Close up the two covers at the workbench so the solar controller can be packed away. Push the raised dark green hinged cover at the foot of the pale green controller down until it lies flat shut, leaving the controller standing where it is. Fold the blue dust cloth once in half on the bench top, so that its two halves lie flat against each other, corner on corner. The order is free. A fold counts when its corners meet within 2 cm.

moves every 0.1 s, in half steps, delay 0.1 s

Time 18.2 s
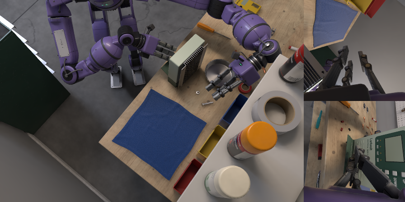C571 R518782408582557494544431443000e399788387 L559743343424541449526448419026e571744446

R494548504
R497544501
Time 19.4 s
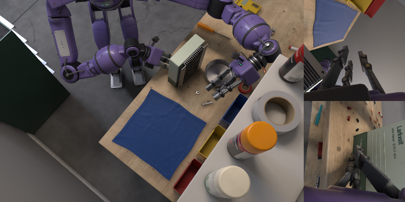C571 R523800403581558494544431443000e396796392 L559743343424541449526448419026e571744446

hold
hold
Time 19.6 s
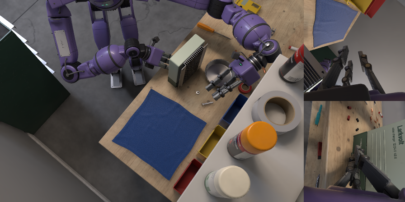C571 R523800403582558494544431443000e396796392 L559743343424541449526448419026e571744446

R501500498
R501500496
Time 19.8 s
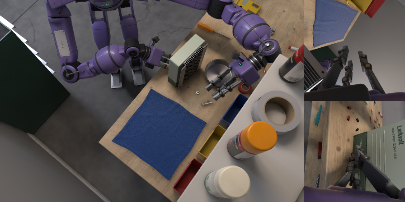C571 R523800403581558494544431443000e396796392 L559743343424541449526448419026e571744446

hold
hold
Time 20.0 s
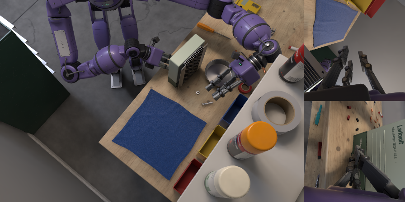C571 R523800403581558494544431443000e396796392 L559743343424541449526448419026e571744446

R503500499
R503500497
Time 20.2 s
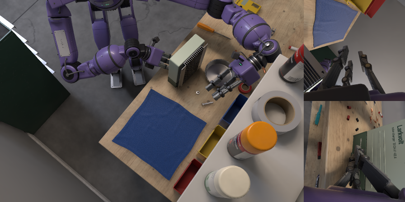C571 R523800403581558494544431443000e396796392 L559743343424541449526448419026e571744446

hold
hold
